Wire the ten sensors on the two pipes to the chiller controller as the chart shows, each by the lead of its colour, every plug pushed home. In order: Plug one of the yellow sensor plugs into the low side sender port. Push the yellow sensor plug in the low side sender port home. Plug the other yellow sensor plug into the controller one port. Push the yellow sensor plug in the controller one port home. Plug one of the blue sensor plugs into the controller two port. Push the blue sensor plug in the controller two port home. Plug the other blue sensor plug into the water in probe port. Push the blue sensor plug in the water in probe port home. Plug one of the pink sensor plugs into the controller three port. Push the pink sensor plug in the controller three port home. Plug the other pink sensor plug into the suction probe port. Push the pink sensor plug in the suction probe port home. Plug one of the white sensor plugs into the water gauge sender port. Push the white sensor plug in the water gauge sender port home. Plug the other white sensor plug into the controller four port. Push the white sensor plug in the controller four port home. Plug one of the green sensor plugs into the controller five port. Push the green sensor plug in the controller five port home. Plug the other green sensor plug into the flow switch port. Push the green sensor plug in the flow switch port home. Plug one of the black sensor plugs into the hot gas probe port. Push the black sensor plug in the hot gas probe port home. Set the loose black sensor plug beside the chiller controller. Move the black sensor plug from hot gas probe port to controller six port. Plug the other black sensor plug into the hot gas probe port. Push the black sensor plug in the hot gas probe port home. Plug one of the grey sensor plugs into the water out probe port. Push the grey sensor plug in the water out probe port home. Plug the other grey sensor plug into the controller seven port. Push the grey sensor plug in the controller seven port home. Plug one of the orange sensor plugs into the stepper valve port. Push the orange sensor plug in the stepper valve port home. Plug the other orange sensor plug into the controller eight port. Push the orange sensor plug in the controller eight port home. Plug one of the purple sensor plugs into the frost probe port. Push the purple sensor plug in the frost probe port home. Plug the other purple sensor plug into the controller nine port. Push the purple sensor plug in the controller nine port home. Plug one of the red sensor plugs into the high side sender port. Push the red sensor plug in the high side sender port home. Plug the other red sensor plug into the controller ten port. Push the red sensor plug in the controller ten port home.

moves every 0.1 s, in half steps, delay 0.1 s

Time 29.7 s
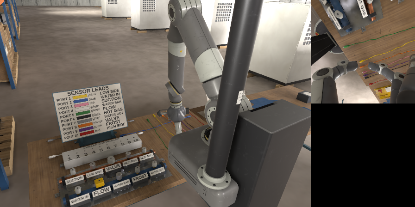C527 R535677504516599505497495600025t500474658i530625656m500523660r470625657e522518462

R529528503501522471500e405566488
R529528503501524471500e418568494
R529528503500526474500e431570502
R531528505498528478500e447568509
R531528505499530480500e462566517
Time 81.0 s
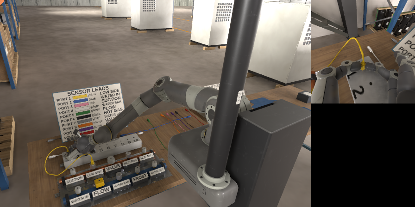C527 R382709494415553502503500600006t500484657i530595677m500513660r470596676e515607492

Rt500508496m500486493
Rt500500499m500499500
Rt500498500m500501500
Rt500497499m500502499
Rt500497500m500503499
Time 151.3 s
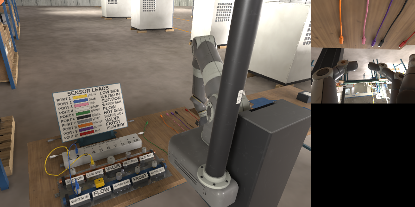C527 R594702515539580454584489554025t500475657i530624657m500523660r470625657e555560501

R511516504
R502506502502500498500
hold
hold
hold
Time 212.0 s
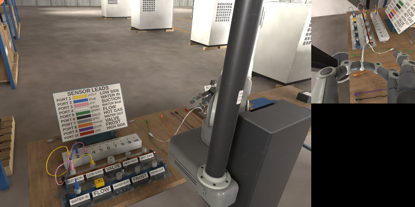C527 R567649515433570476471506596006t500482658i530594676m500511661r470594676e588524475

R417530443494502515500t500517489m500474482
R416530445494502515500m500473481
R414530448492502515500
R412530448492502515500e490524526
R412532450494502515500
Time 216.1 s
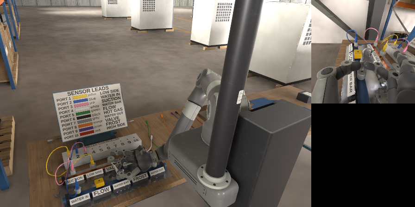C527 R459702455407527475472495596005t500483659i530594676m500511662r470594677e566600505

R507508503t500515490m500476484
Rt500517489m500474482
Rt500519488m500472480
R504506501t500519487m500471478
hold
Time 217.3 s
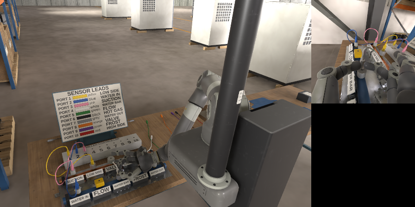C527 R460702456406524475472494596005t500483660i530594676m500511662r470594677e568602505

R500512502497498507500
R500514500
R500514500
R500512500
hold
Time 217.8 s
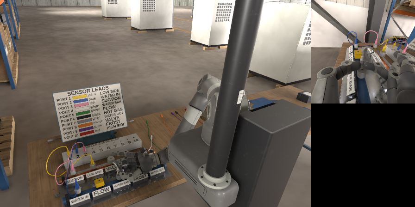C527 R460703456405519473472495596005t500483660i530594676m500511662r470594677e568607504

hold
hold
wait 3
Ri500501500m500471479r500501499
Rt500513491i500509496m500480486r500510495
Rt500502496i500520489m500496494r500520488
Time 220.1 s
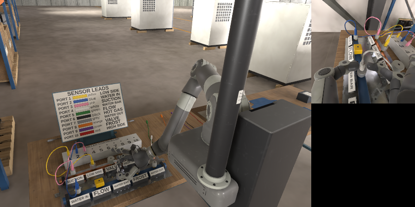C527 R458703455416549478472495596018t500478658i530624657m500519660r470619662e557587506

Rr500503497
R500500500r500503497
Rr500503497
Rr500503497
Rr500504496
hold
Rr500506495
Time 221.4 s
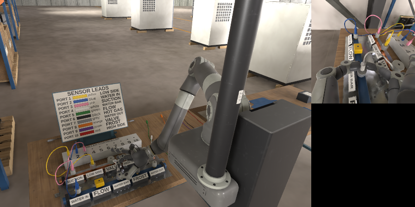C527 R458703455416550479472494596011t500482658i530624657m500516661r470619662e556585506

Rt500517490m500474483r500496503
R502502500i500492506r500495504
R502506500i500492506m500475484r500496503
R502512502t500516491i500492506r500497502
R502518502i500492505
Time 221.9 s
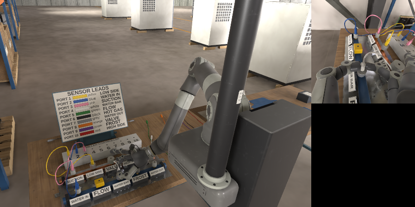C527 R458703455416550479472494596007t500483657i530615665m500513659r470611668e556586506

R502520502i500492505r500498501
R502518502i500492505r500497502
Ri500492505r500496502
Rr500496503
hold
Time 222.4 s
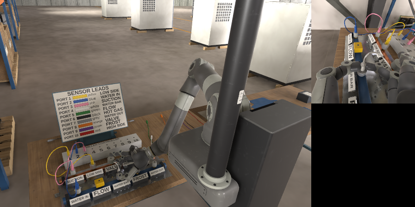C527 R458705455416550479472494596007t500484656i530602674m500514659r470606671e555587506

Rr500497501
Rr500502498
hold
hold
R502508502
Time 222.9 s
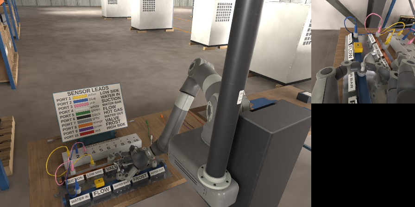C527 R458705455416550479472494596007t500484656i530600675m500514659r470601674e555587506

R502502502
R502500502
R500498500
hold
R500498502
hold
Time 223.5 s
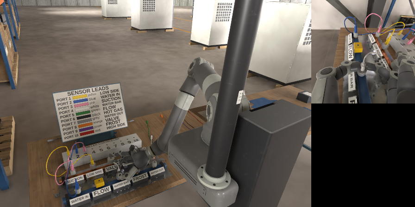C527 R458705455416550479472494596007t500483657i530599675m500514659r470601674e555587506

hold
Rt500514492i500502498m500477486r500503498
Rt500505496i500512493m500489493r500513491
Rt500495501i500520487m500504499r500521485
R500498500t500491502i500520486m500510501r500519486
Rt500491502i500514489m500511501
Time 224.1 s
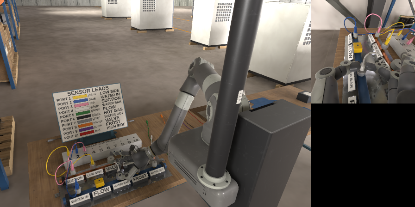C527 R458704455416550479472494596014t500480658i530617664m500517659r470616665e555586506

Rt500493500r500506495
Rt500497499i500504496m500503500r500506495
hold
R504498499t500501500i500501499m500499500
R506494501i500505496
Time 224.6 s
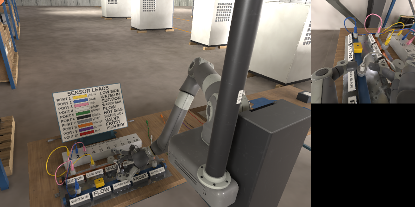C527 R458704455416550479472494596027t500474657i530621660m500524660r470624657e556586506

R513482504i500505496
R521466506i500502498e532470499
R526446508500498500500e538446496
R528426509502496502500i500500499
R523418514504492501500
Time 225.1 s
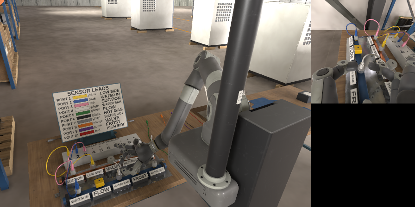C527 R463694457416550478472494596026t500474658i530622659m500523660r470624657e561578505

R518422523509486503500i500504496
R518432535513478504500
R518446548515472508500i500505496
R521464561517468507500i500505496
R522476569519468507500
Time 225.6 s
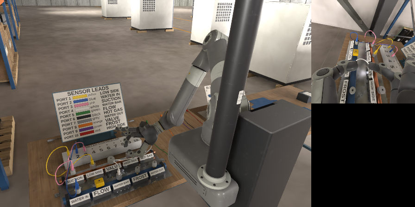C527 R469675466419550469455481587026t500474658i530623659m500523660r470624657e568553499

R523486577519468507500i500501499
R526492583517468505500
R527496589517468505500
R527498597519470503500
R529502599520472501500
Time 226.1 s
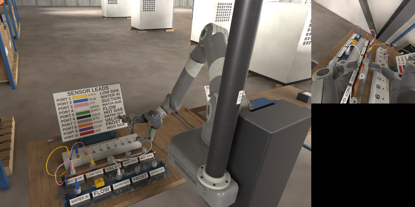C527 R477672489428553456433464565026t500474658i530624658m500523660r470624657e562546495

R529504601520476499500
R530506602519480493500
R530508602520486488500
R529510601522490484500
R529514597523494482500
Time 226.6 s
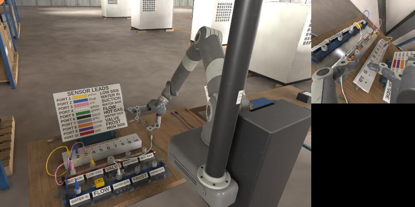C527 R486674517441566454420458543026t500474658i530624658m500523660r470624657e557549497

R528520593525498478500
R525528585524502474500e453502496
R521536576526504473500e446502493
R517544564528504473500e448504493
R513550553528504471500e446508493
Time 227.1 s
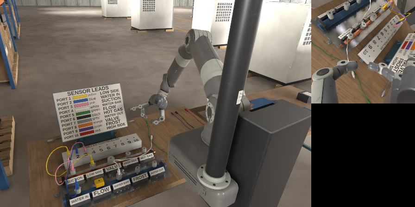C527 R494682541459586471411469534026t500474658i530624658m500523660r470624657e547551497

R512554545525504469500e439512490
R508558537526504471500e433516489
R505564532526504473500
R505560528524502476500
R506556521521502478500
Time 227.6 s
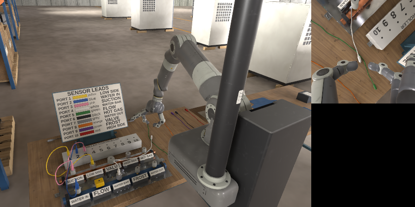C527 R497698553483598492406486532026t500474658i530624658m500523660r470624657e530557495

R505546515515502483500
R502532510510500490500
R503518506
R502508502
hold
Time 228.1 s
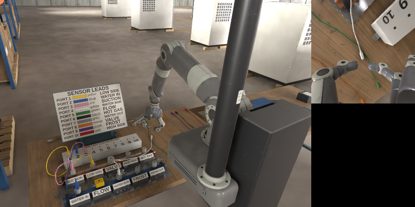C527 R498707557493600502405493531026t500474658i530624658m500523660r470624657e521564493

hold
hold
hold
R502506500498498502500
R502514500497496505500
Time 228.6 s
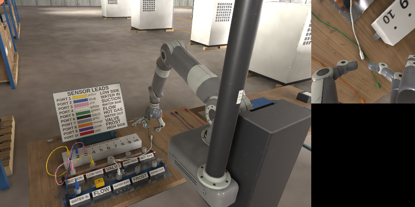C527 R498708557492600501405492530026t500474658i530624658m500523660r470624657e521564494

R502526502491494508500
R500534502488490510500
R502542502488488512500
R502546502488488512500
R502544502491492510500
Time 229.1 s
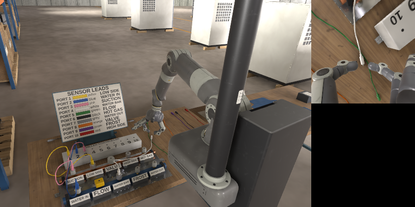C527 R498716557485598491404487523026t500474658i530624658m500523660r470624657e528574499

R500540502495496507500
R500530500
R500522500
R500512502
R500506500500500500500
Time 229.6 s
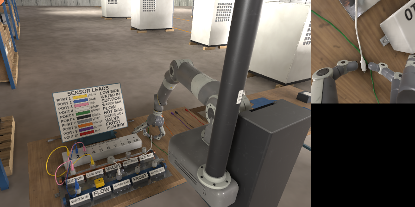C527 R498725558482597487403485521025t500475657i530624658m500523660r470624657e532586501

hold
hold
R500502498
hold
Rt500499501
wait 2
Rt500504501m500495500
hold
Rm500495500
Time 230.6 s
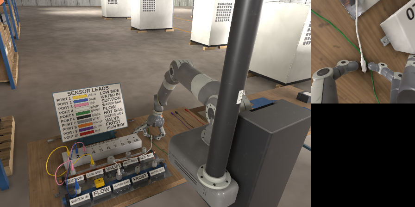C527 R499725557482597487403485521022t500476658i530624658m500521660r470624657e532586501

R500502500t500503500m500495500
Rt500503500m500495500
Rt500503500m500495500
Rt500503500m500495500
Rt500504500m500495500
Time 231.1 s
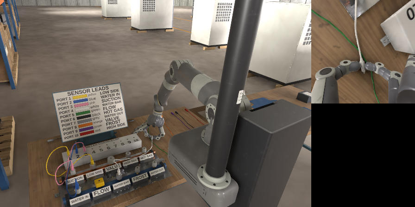C527 R499725557482597487403485521010t500481658i530624658m500514660r470624657e532586501

Rt500502499i500501499m500495498
Rt500508495i500498502m500486491r500497503
Rt500513491i500494505m500478484r500493506
Rt500515490i500491507m500477484r500491508
Rt500517490i500491507m500475484r500492506
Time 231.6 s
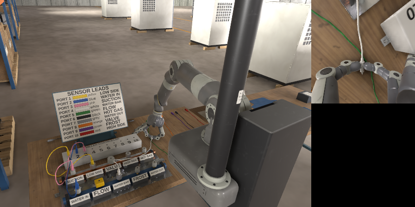C527 R498725557482597487403485521006t500482657i530618663m500512659r470619662e532587501

Rt500513492i500492506m500480488r500492506
Rt500510495i500492505m500484492r500491506
R500500500t500507496i500492505m500489494
R500496500i500492505
R500492500i500492505
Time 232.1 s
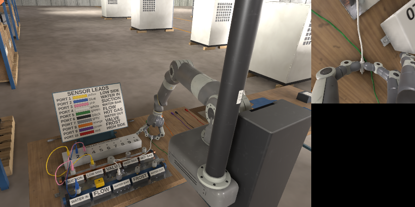C527 R498725557482597487403485521006t500482658i530606671m500511660r470602674e532586501

R500490500
R500488500t500508495i500496502m500487493r500506496
R500488500t500510494i500499500m500485491
R500490498t500512493i500499500m500482490
Rt500513492i500498501m500480488r500506496
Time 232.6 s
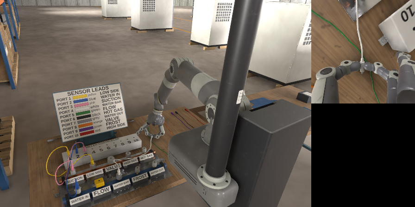C527 R499722558482597487403485521006t500482658i530600674m500511660r470602674e532584501

Rt500515491i500497501m500478486
Rt500517489i500497501m500476483
Ri500497501
Rt500517489i500496502m500474483
R504496499i500496502
R510488496500500500500
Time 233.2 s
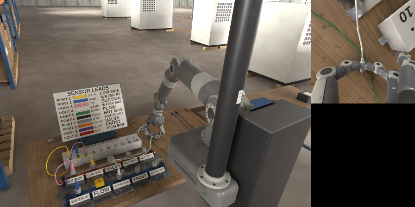C527 R498722558482597487404485522005t500483658i530599675m500511660r470602674e532583501

R521482492500504500500
R534476488500510500500
R548478486500518500500t500515491i500498501m500479486r500505497
R558484482500526500500t500511493i500495502m500484490r500503498
R562494481500530500500t500510494m500486492
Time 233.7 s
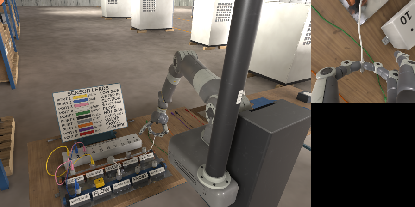C527 R508717554480597489407485532005t500483658i530594677m500511660r470604673e539572501

R560504482498532500500i500499500r500502499
R554516483498528500500t500511493i500502499m500484490r500500499
R542524487500522500500t500513492m500481488r500499500
R527528491500514498500t500515491i500502499m500479487
R513528494500506498500t500513492m500481489r500495503e503518504
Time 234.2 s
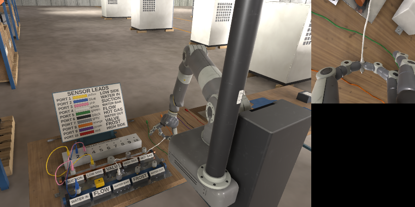C527 R521720550478597494417484554005t500483658i530593677m500511660r470604672e546569502

R506522497500502500500m500482489r500494503e498516502
R504514499t500509495i500498501m500487493r500494503
R500506502i500499500
R500502500r500497501
Ri500501500m500488493
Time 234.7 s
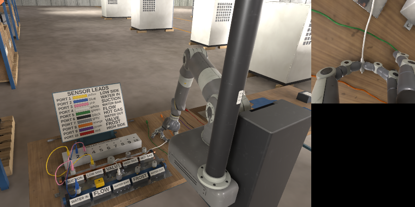C527 R523725550478597495419485556005t500483658i530593677m500511660r470598675e547573503

hold
R500502500t500511494i500502500m500485492r500498501
Rt500505497i500500499m500492496r500499500
Rt500499500i500499500m500499500r500501500
Rt500498500m500501500r500501500
Rt500497500m500503500
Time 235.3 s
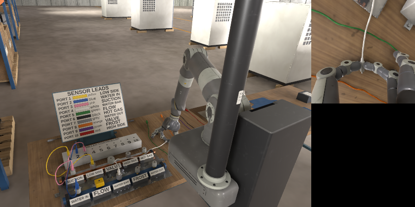C527 R523725550478597495419485556006t500482658i530593676m500511661r470597675e547573503

Rt500496500m500504500r500499500
Rt500492500i500509496m500510500r500505497
Ri500519490m500511500r500512493
Rt500494501i500522487m500508500r500524484
Rt500496501i500518488r500519487
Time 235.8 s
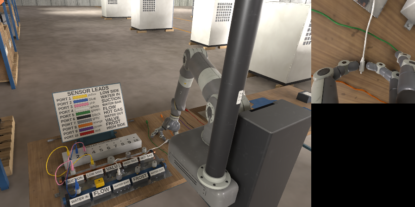C527 R523725550478597495419485556021t500476658i530601673m500520661r470602673e547573503

Rt500497500i500514490r500514489
Rt500497500i500509493m500500499r500507495
Ri500506495
R500500500504502499500r500502498
R500498498507502495500t500499501i500504497
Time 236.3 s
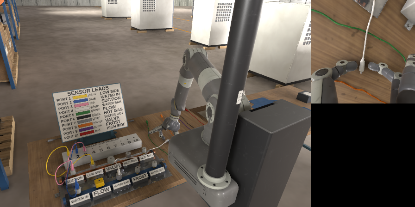C527 R523725550478597495419485556028t500473657i530622659m500523660r470624658e546573503

R498496498512502490500
R496496499520504484500t500502500i500502498
R500496498525504480500
R500494498527504479500
R500496498529506479500
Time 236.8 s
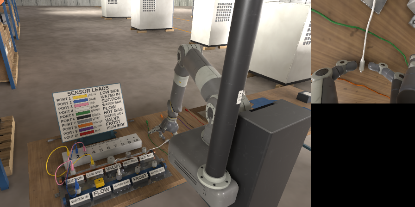C527 R523724550489599510419486557027t500473658i530625657m500523660r470624657e538567500

R498498498529506477500t500501500
R497502496528504475500
R497504496530504475500
R500506498529504477500
R500508498527504477500
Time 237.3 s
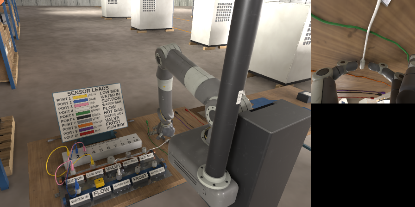C527 R523724550510593535419487557026t500474658i530625657m500523660r470624657e512568489

R498506500525504481500
R496504501518502487500
R500504500510500490500
R500504502t500500501
hold
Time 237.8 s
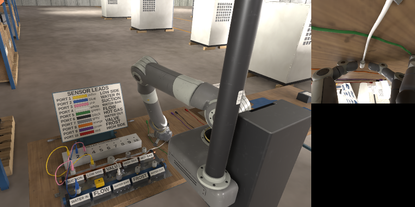C527 R524725550524583551419488557026t500475657i530625657m500523660r470624657e489579474

hold
R500504500
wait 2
Rt500499502
Rt500504501m500495500
hold
